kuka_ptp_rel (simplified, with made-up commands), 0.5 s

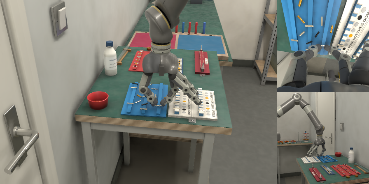R joints -3 47 -34 110 33 42 114, 524 -214 39, 0 0 -100, -100 7 0, 8, tips 0 -17 176, 30 124 157, 0 14 178, -30 125 157. Torso joints 807. Base. Camera 636 616 536, -4 -87 -49, -100 5 -1

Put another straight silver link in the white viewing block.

GRIP(0.0)
SET_thumb({thumb_x 0.0, thumb_y 2.4, thumb_z 0.0})
SET_index({index_x 0.0, index_y -0.7, index_z 0.9})
SET_middle({middle_x 0.0, middle_y -5.6, middle_z -1.2})
SET_ring({ring_x 0.0, ring_y -1.8, ring_z 1.0})
